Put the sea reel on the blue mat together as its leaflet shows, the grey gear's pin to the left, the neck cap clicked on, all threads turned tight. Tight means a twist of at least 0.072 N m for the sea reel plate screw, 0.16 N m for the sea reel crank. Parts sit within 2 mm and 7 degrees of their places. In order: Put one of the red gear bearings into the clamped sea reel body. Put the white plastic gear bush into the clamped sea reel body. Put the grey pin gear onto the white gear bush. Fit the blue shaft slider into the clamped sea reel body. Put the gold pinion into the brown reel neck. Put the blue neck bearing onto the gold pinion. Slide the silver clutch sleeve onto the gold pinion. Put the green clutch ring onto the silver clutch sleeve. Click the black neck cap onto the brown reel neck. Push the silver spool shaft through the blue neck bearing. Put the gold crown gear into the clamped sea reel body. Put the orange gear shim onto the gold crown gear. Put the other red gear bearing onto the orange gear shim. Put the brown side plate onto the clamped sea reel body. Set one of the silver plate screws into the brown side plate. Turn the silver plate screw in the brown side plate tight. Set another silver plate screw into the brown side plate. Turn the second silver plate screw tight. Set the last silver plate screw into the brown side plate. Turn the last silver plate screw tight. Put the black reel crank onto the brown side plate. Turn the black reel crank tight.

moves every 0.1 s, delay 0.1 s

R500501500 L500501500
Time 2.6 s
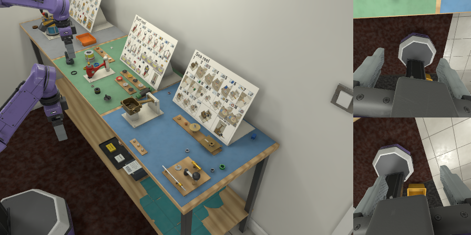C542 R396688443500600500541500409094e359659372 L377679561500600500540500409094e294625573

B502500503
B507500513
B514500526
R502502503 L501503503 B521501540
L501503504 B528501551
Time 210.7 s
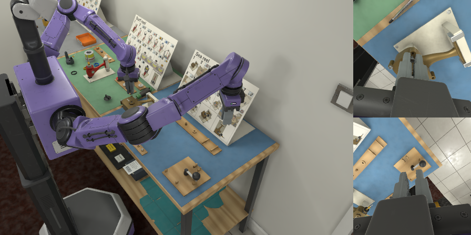C542 R542681446500600500510500401015e471650406 L442730551500600500599500486008e378640590

hold
hold
L501505500
L502508500500499500500
L501509500
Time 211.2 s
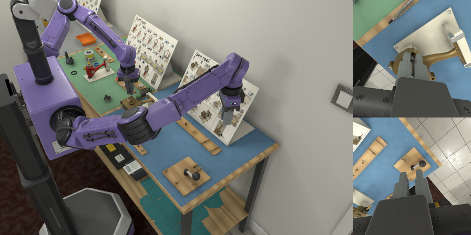C542 R542681446500600500510500401015e471650406 L442731551500600500599500486008e378640590

L500507500
L500506500
L500506500
L500505500
L500505500
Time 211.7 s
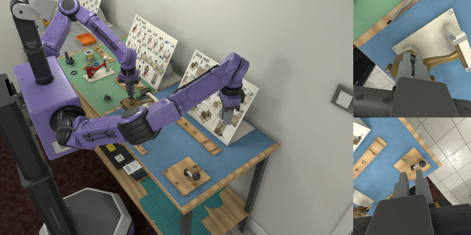C542 R542681445500600500510500401015e471650406 L443734551500600500599500487008e379641590

L500504500
L500504500
L500503500
L500503500
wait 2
L500502501500525500500e498510509
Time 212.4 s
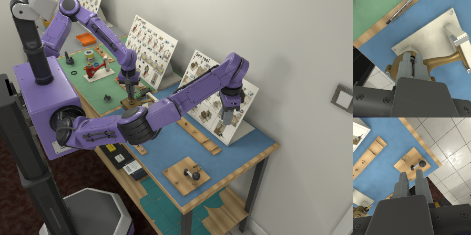C542 R542681445500600500510500401015e471650406 L443735551500600500599500487008e380642590

L500502501500550500500
L500502501500568500500e496526521
L500502501500572500500
L500502501500572500500e498528518
L500502501500572500500
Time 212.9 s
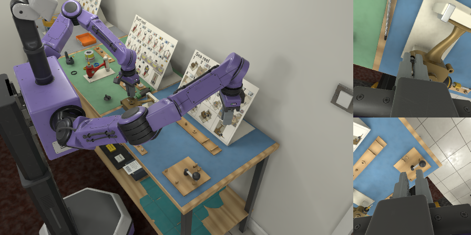C542 R542681445500600500510500401015e471650406 L443735551500600500559500419008e379651597

L500502501500572500500e498527514
L500502501500573500500
L500502501500573500500e498524510
L500502501500572500500
L500502501500572500500e499523508
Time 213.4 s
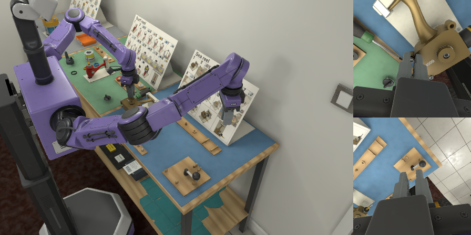C542 R542681445500600500510500401015e471650406 L443735551500600500452500412008e379662602

L500502501500572500500
L500502501500572500500e500523506
L500502501500572500500
L500502501500572500500e500521504
L500502501500572500500
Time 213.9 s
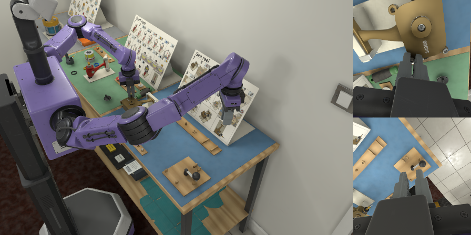C542 R542681445500600500510500401015e471649406 L443735551500600500400500494008e379670604

L500502501500572499500e499520503
L500502501500572499500
L500502501500572499500e501521501
L500502500500572500500
L500502500500572500500e500521500
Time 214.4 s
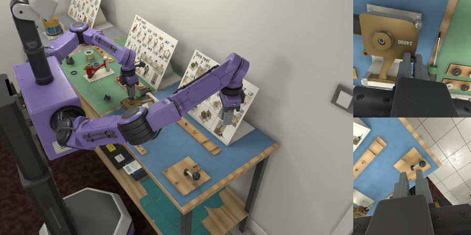C542 R542681445500600500510500401015e471650406 L443735551500600500451500587008e379679605

L500502500500572500500
L500502500500572500500e501523499
L500502500500568500500
L500502501500547500500
L500502501500523500500
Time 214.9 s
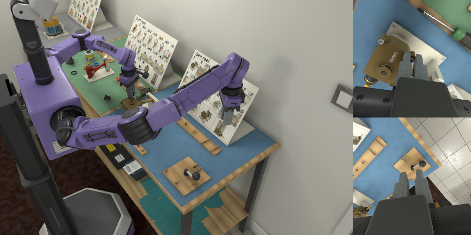C542 R542681445500600500510500401015e471649406 L443735551500600500564500577008e379690605

hold
hold
hold
L500502501500500500510
L500502501500500500507
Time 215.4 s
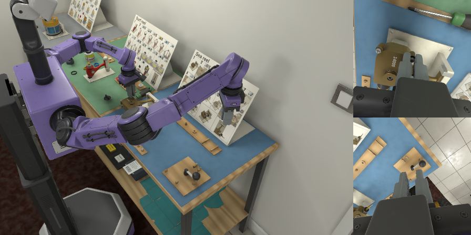C542 R542681445500600500510500401015e471649406 L443735551500600500572500569008e379690605

hold
hold
L500501499500486500500
L499501499500462500500e501489500
L500501500500441500500
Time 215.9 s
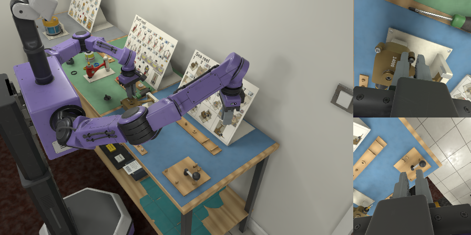C542 R542681445500600500510500401015e471649406 L443735551500600500559500580015e379689605

L500501500500431500500e499480502
L500500500500429500500
L499500500500428500500e499479500
L500500500500428500500
L500501500500428500500e499480499
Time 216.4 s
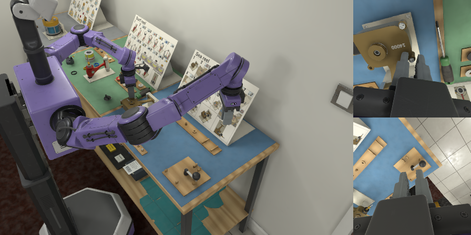C542 R542681445500600500510500401015e471649406 L443735551500600500456500590015e379680605

L500501500500428500500
L500501500500428500500e499480498
L500501500500428500500
L500501500500428500500e500479496
L500501500500428500500
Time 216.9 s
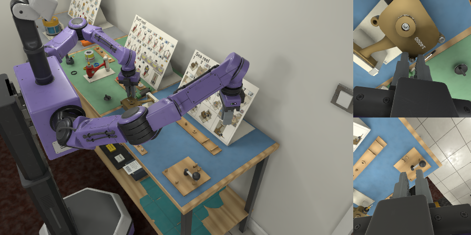C542 R542681445500600500510500401015e471650406 L443735551500600500400500510015e379673605

L499501500500428500500e500479495
L500501500500429500500
L499501500500429500500e500480494
L500500500500428500500
L500500500500428500500e500477491
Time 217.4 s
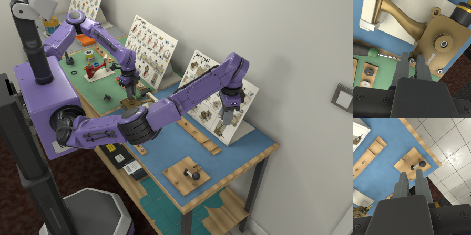C542 R542681445500600500510500401015e471649406 L443735551500600500458501409015e379661602

L500500500500428500500
L500501500500428500500e500477489
L500501501500428500500
L500501500499428500500e500476487
L500501500500429500500
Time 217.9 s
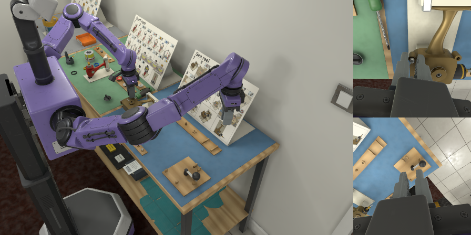C542 R542681445500600500510500401015e471650406 L443735551500600501555501416015e379652597

L499501500500429500500e500474483
L499501500500442500500
L500500500500465499500
hold
hold
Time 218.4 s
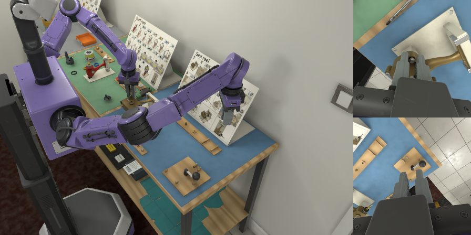C542 R542681445500600500510500401015e471650406 L443735551500600500599500487015e380642590

hold
hold
L500502500500500500485
hold
hold
hold
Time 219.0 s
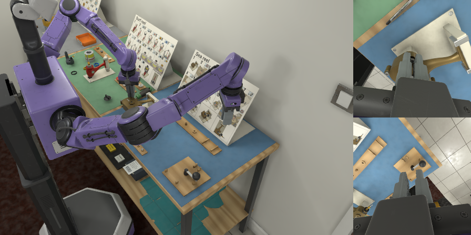C542 R542681445500600500510500401015e471649406 L443735551500600500599500487008e380642590

L500501500500514500500
L500501500500538500500e498515512
L500502500500559500500
L500502500500569501500e498528520
L499502500500571501500
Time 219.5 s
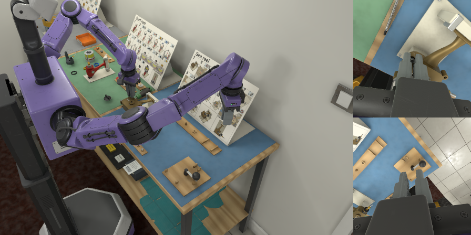C542 R542681446500600500510500401015e471650406 L443735551500600501575500434008e379648595

L499501500500572501500e498527516
L499501500499572500500
L499501500500572500500e498525512
L499501500500571500500
L499501501500572500500e499523509
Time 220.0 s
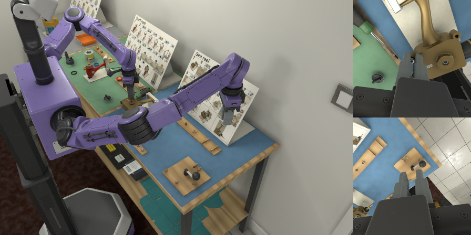C542 R542681445500600500510500401015e471650406 L443735551500600500473500404008e379660601

L499501501500572500500
L499501501500572500500e499522507
L499501501500571500500
L499501501500572500500e500521505
L500501501501572500500
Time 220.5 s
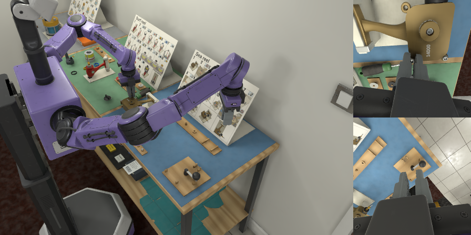C542 R542681445500600500510500401015e471650406 L443735551500600499404500472008e379668604

L500501501501572500500e500520504
L500501501500571499500
L500501501500572500500e498521504
L500501501500572500500
L500501501500572499500e499520502
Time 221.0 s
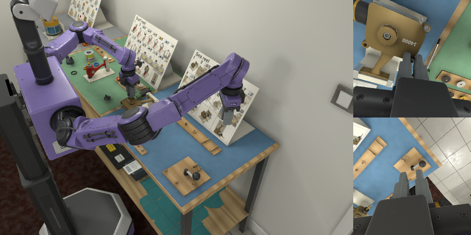C542 R542681445500600500510500401015e471650406 L443735551500600500433500574008e379677605

L500501501500572499500
L500501501500572500500e499520501
L500501501500572500500
L500501501500571500500e502520498
L501501500500558500500
